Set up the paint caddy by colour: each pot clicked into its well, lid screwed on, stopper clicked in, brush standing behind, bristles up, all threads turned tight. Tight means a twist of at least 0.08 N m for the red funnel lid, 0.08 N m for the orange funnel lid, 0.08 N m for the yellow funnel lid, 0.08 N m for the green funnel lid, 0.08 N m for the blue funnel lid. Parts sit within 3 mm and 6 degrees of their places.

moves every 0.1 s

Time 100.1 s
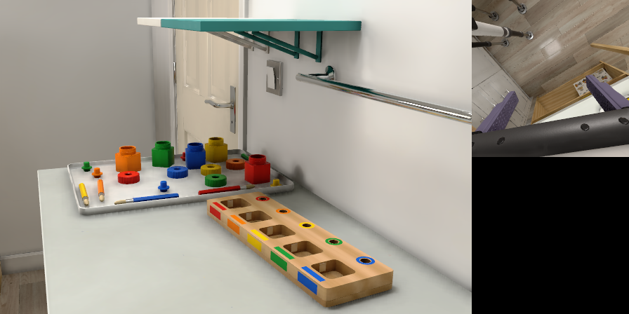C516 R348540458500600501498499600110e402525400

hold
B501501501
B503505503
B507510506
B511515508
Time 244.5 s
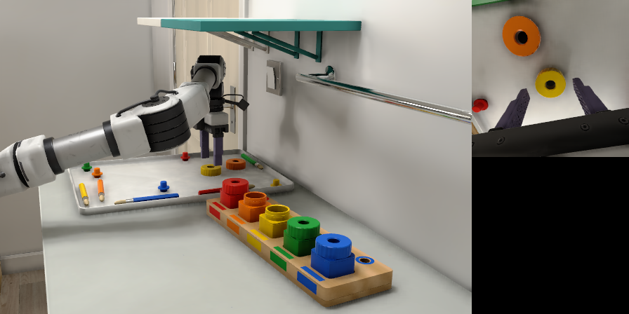C516 R485596579500600500545500410070e467554492

R500518499
R500516500
R500510500
R500505500
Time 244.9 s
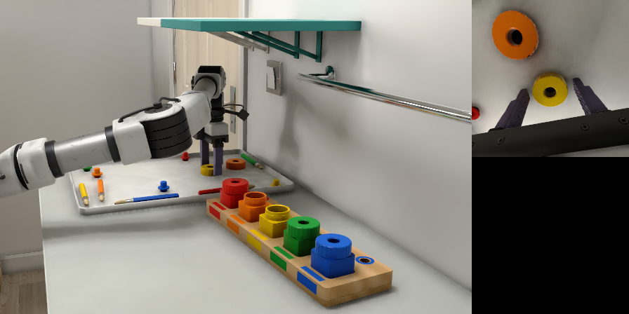C516 R485602579500600500545500410070e468557491

hold
hold
R499500500500500500478
hold
hold
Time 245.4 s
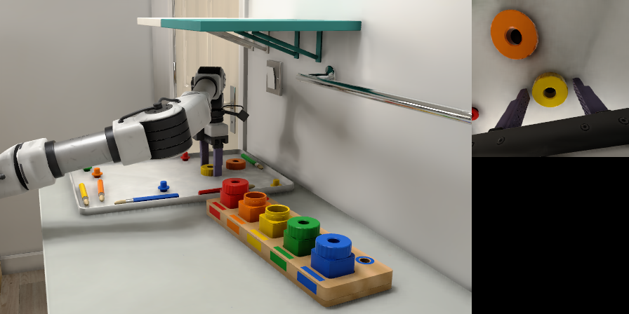C516 R485602579500600500545500410070e468557491

hold
hold
hold
hold
hold
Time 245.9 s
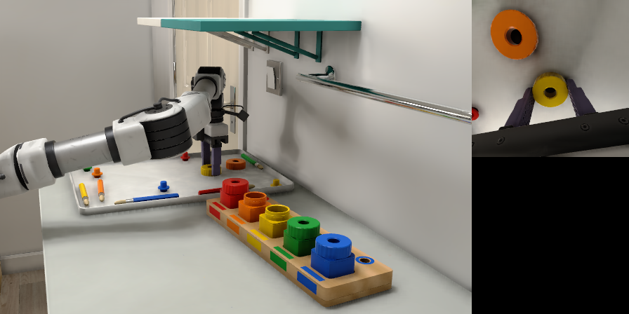C516 R485602579500600500545500410051e468557491

R499495497500498500496
R496491491500495500500
R490487478500487500500
R484486465500479501500
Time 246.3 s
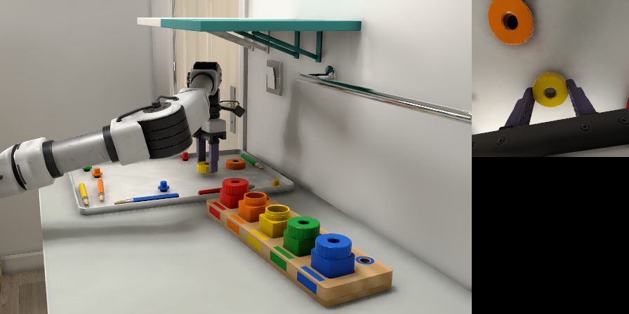C516 R482598573500600501556500417051e468556486

R478488453499471501500
R473490445499466501500e496491445
R470492442500464501500e492491441
R469492442500464501500e491500444
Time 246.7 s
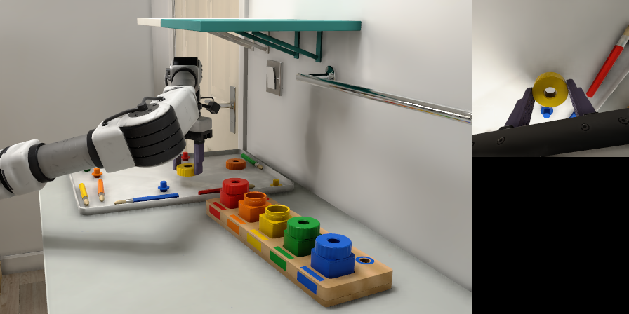C516 R471594550501600501588500453051e467553464

R470492442499464501500e485495443
R471492442499464501500e480493442
R473491440500464501500e473490442
R476492440500464501500e470497442
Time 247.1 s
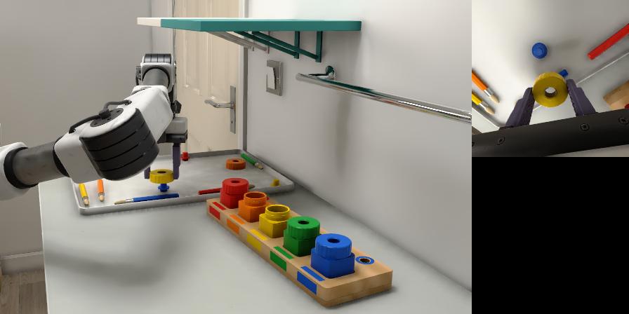C516 R460590525501600501600499504051e459551439

R481492439500463501500e464497443
R487492439500463501500e457496444
R496491439500464501500e452496447
R507491440500464501500e452500453
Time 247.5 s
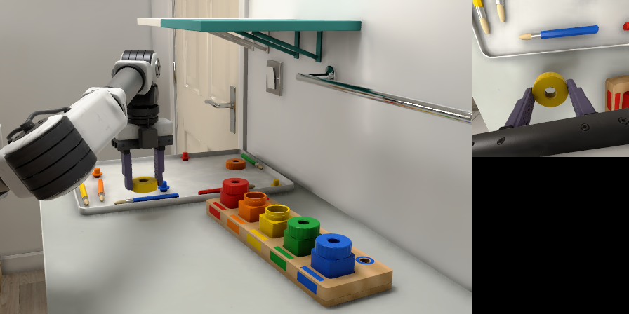C516 R456587499501600501584499554051e442550415

R520492444500464501500e456498464
R531494450500464500500e462493475
R543494459500464500500e480496488
R553494466500464499500e494495498
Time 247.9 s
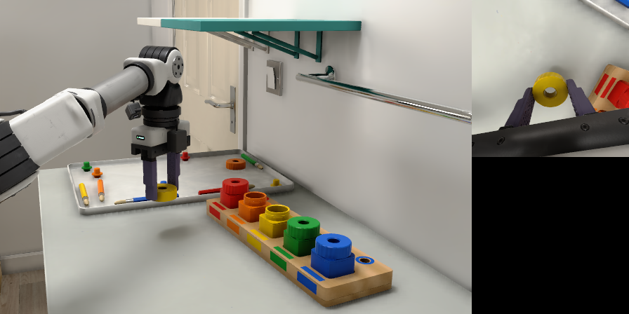C516 R471584480500600501546499589051e427549404

R559496472500465499500e508500505
R561497476500466499500e515499510
R563497482500468499500e521497516
R564497487500470498500e528499522
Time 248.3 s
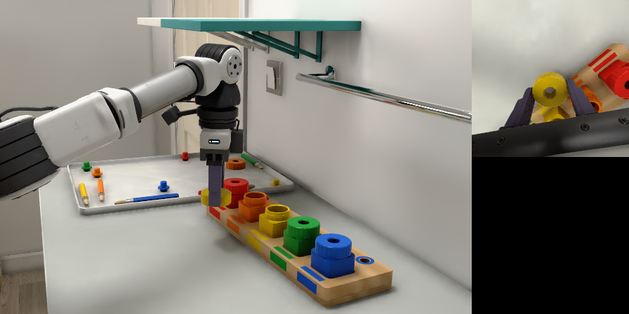C516 R496583471499600501500499600051e433548408

R563498491500473498500e532505525
R559499493500475498500e532506527
R545499495500481499500
R529499498500488499500
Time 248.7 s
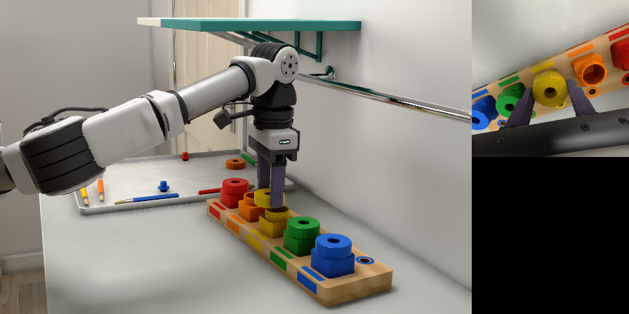C516 R517582468499600501468498595051e445550418

R514500500499494499500
R505500500
hold
hold
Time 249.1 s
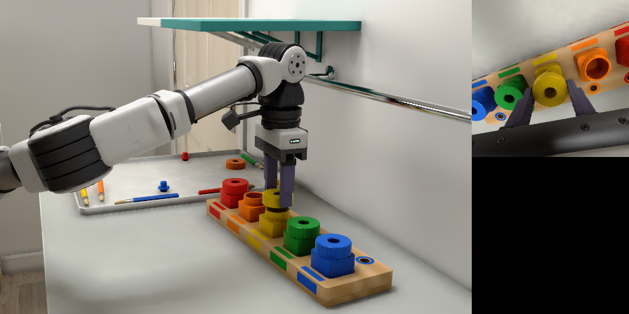C516 R520582468500600500465500594051e447550421

R501502501
R501504501500499500500
R501507501500498500500
R500508501
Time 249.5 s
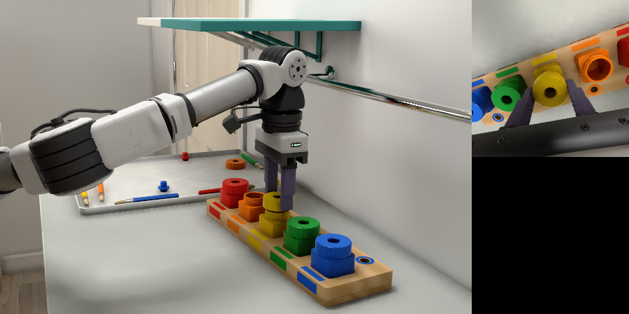C516 R520584468500600500464500593051e447551420

R500509500
R500508500
R500506500
R500504500500502500500
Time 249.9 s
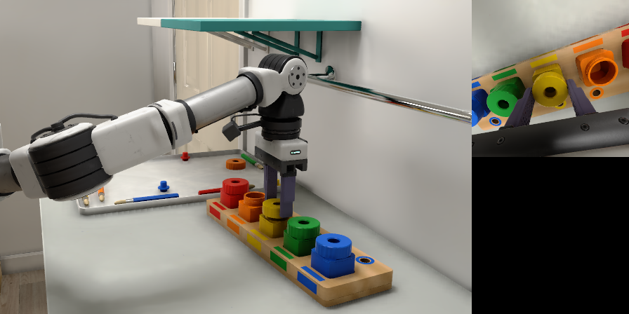C516 R520587468500600500464500593051e447552420

R500503500500513500500
R500503500500527500500
R500503500500542500500
R500503500500551500500
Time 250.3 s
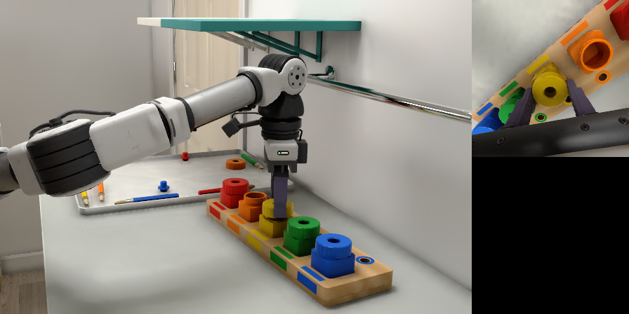C516 R520587468500600500508500600051e447551420

R500503500500555500500
R500503500500557500500
R500503500500557500500
R500503500500557500500
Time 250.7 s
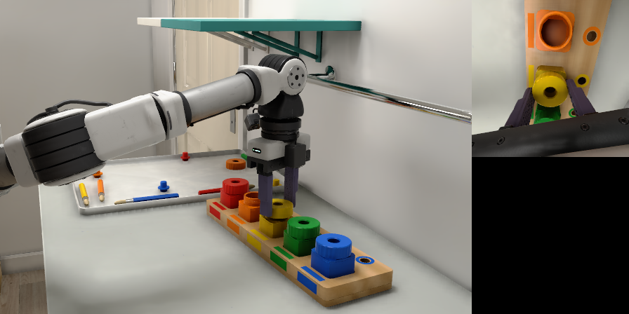C516 R520587468500600500578499563051e445548420

R500503500499556500500
R500503500499556500500
R500503500500557500500
R500503499500557500500
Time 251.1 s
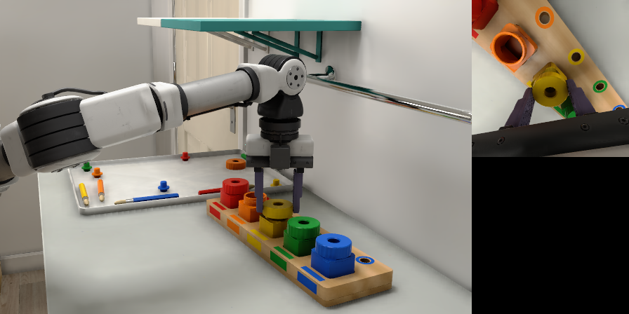C516 R520587468501600500599499486051e444543421

R500503499499557500500
R501503500499557500500e500499501
R501503500500557500500
R501503500500557500500e500498501
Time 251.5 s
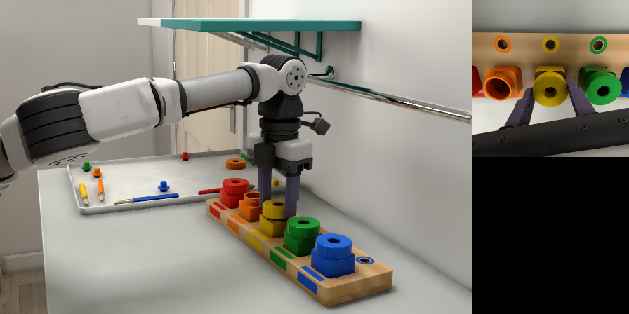C516 R519587468500600500558500418051e443541421

R501503499500556500500e501502500
R501502499500556500500
R501502499500557500500e501503499
R501502499500557500500e502505498
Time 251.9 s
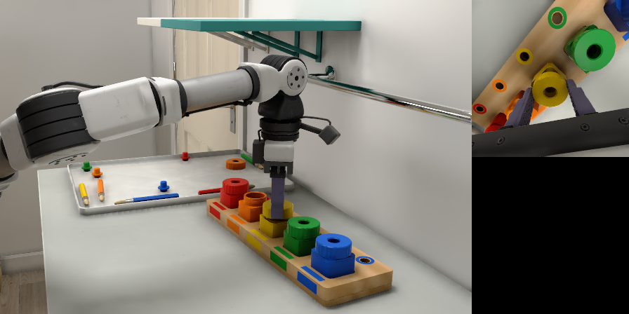C516 R520587468500600500480500402051e443541421

R501502499500557500500
R501502499499557500500e500499501
R500502499499557500500e501502500
R500502499500557500500
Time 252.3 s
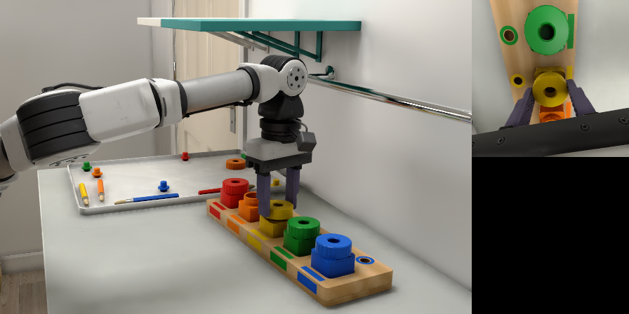C516 R520587468500600500415500447051e443541421

R500502499500557500500e501502499
R500502499500557501500
R501502499500556501500e499497501
R501502499500555500500
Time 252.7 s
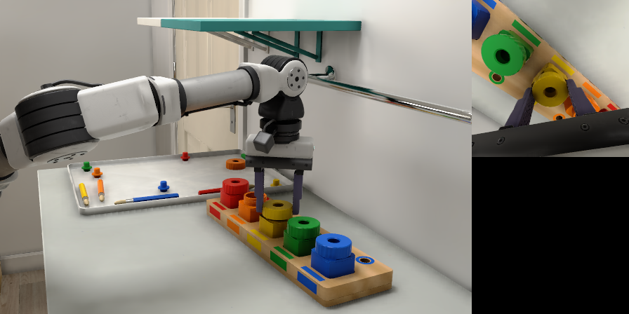C516 R520587468500600501403500525051e443540421

R500502499499548500500
R500502499499538500500
R500502499500522500500
hold
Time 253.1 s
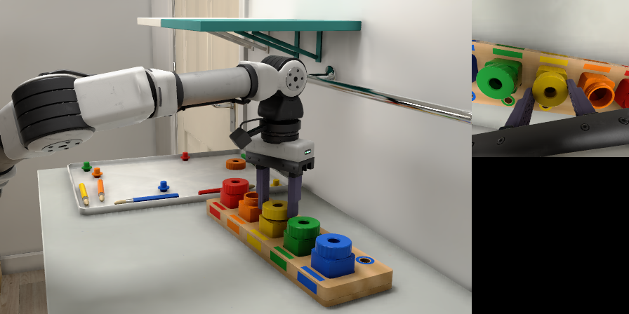C516 R520587468500600501424500565051e441537422

hold
hold
R500501499500500501512
hold
R500502499500500500500
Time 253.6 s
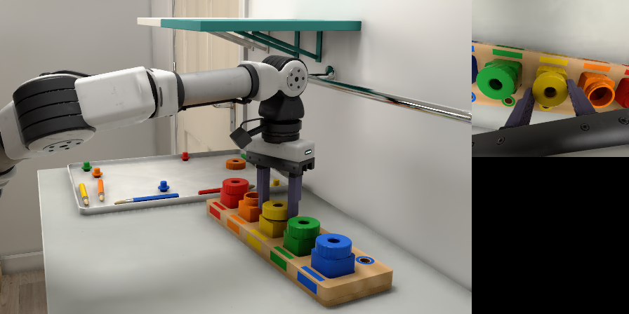C516 R520587468500600501424499565051e442537423

hold
hold
hold
hold
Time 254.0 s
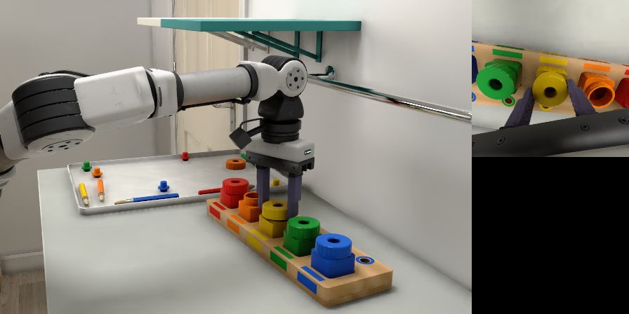C516 R520587468500600501424500565053e441537422

hold
hold
hold
R500499500500493500500
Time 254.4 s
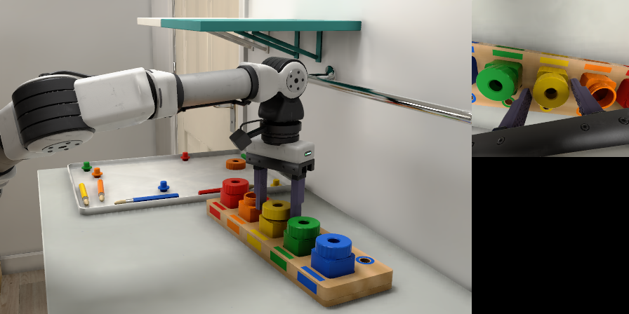C516 R520588468500600501423500564063e441537422

R500499500500480500500
R500500501500466500500
R500500501500455500500
R500500500500449500500
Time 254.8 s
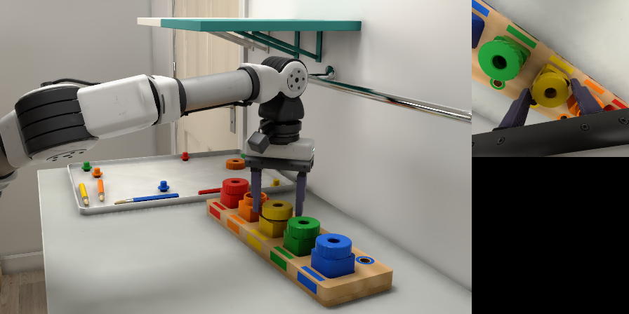C516 R520588468500600501401500516063e443540422

R500500500500447500500
R500500500500446500500
R500500500500446500500
R500500500500446500500
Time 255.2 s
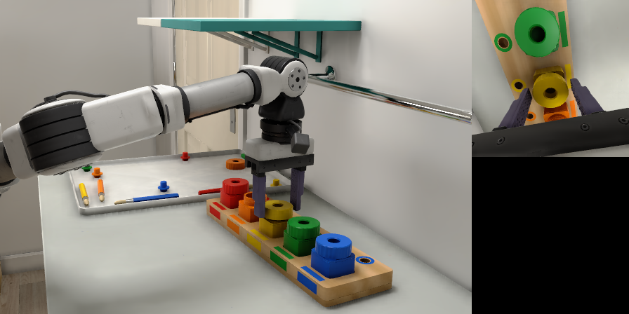C516 R520588468499600500419500442063e444544421

R500500500500446500500
R500500501500446500500
R500500501500446500500
R500500500500446500500
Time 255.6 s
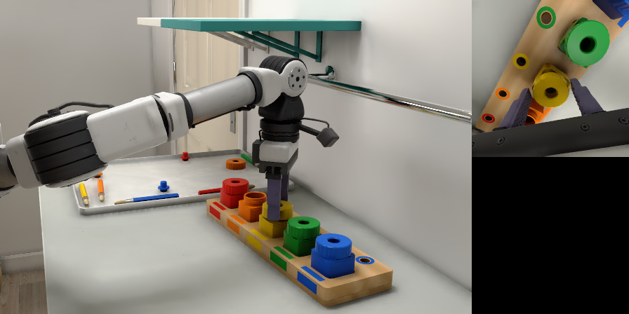C516 R520588468500600500484499401063e446548420

R500500500500446500500
R500500500500446500500
R500500500500447500500
R500500500500447501500e500498501
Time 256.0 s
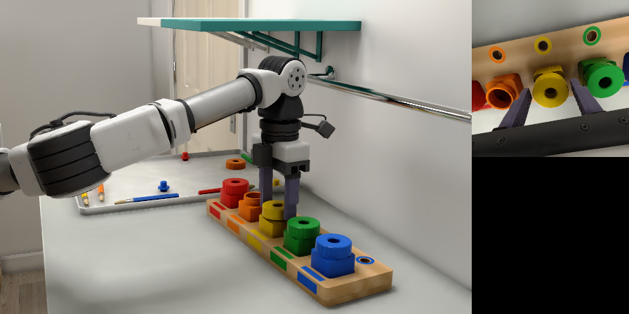C516 R520588468500600499558499418063e447552420

R501499500500446500500
R500499500501451500500
R500501500501459500500
R500500500500472500485
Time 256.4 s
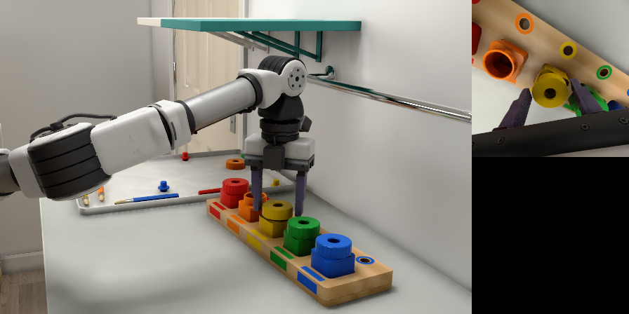C516 R520588468501600500596499471063e447552420

R500500500
R500500500500497500500
hold
hold
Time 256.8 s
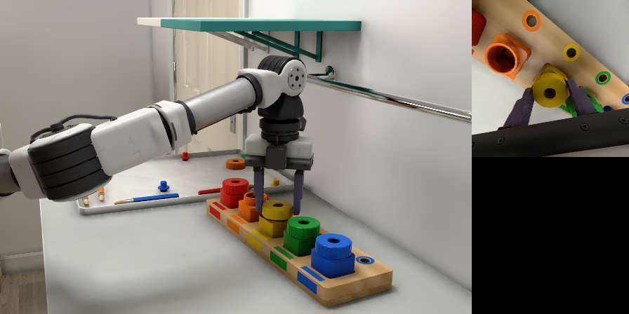C516 R520587468500600500597500477052e447553420

hold
hold
hold
R500500500500507500500
R500500500500520500500
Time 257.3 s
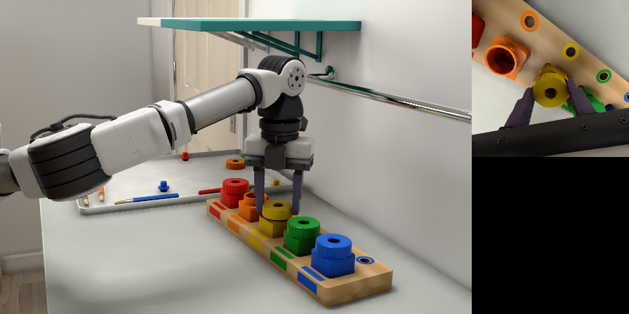C516 R520587468500600500595500470052e447552419

R500500500500534500500
R500501500500545500500
R500501499500551500500
R500501500500553500500
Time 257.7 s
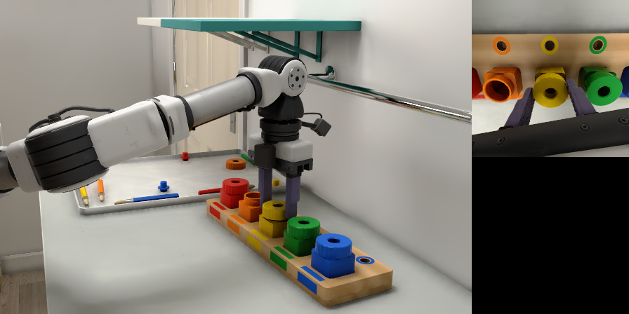C516 R520588468500600500557500418052e446550420

R500501500499554500500
R500501500500554501500
R500501500500554500500
R500501500499554500500
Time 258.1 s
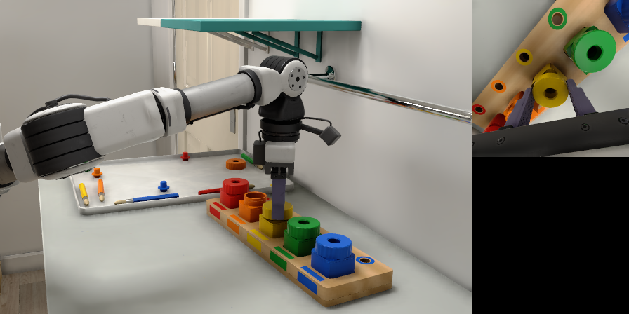C516 R520588468500600500482500402052e445546420

R500501500500554500500
R500501500500554500500
R500501500500554500500
R500501500500553500500e500498500
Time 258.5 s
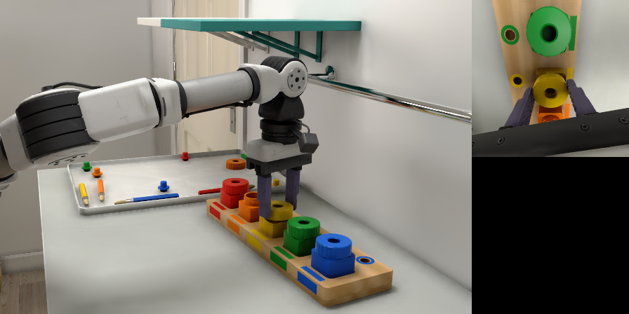C516 R520588468500600500417500444052e443541421

R500502501500553501500e501503499
R500502501500554501500
R500502501500554500500e500501500
R500502501500554500500e501504499
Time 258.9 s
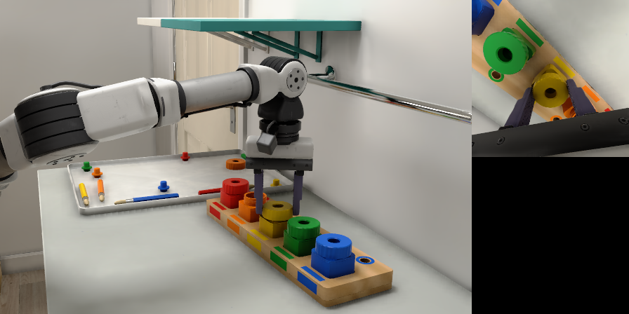C516 R520588468500600501402500518052e443541421

R501502501500549501500
R501502501500541500500
R501502501500528500500
R501502500500513500500
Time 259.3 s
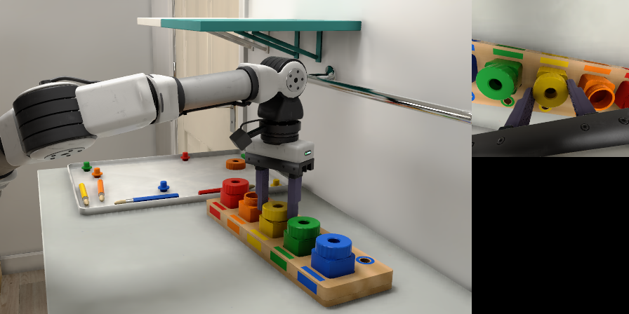C516 R519588468500600500424500565052e442539422

hold
hold
R501502501500499500511
hold
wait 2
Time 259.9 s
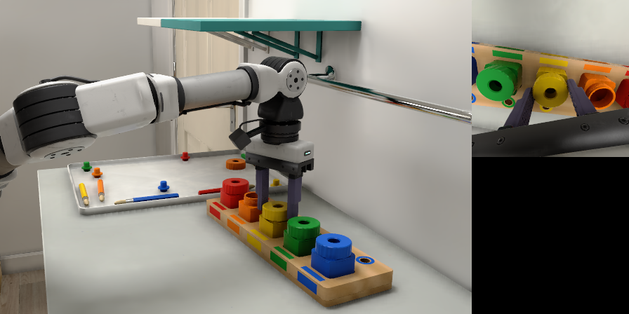C516 R520588468500600500424500565060e442539422

hold
hold
R500499499500498500500
R500500500500486500500
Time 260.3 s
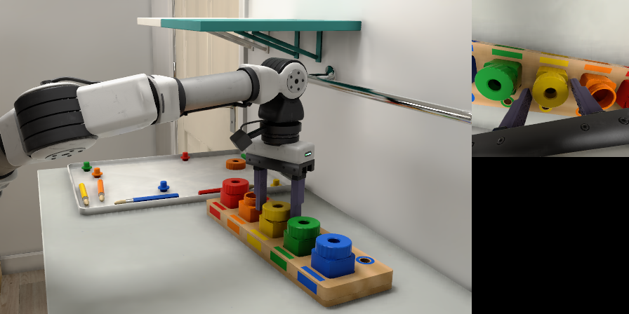C516 R520588468500600500422500562063e442539422

R500500500500472500500
R500500500500458500500
R500499500500448500500
R500500500500444500500
